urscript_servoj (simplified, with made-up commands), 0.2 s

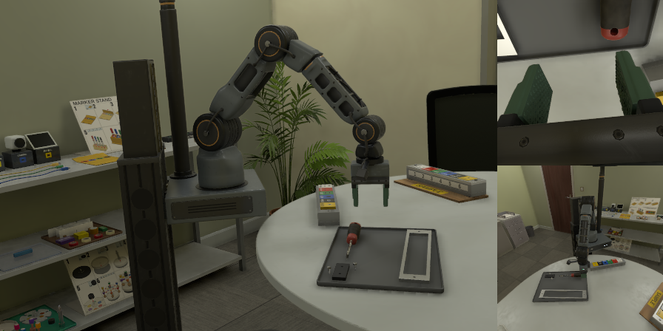R joints 34 35 105 1 41 -106, 438 -251 94, 0 1 -100, -95 32 0, 64. Torso joints 463. Base. Camera 12 -1572 483, 8 98 -20, 99 -10 -7
servoj([0.5896, 0.6055, 1.8276, 0.0111, 0.7114, -1.8443])
rq_move(81)
set_torso([0.463])
set_base([0.000, 0.000, 0.0000])

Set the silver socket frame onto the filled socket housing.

servoj([0.6527, 0.7138, 1.6266, 0.0025, 0.7918, -1.8565])
set_base([0.000, 0.000, 0.0004])
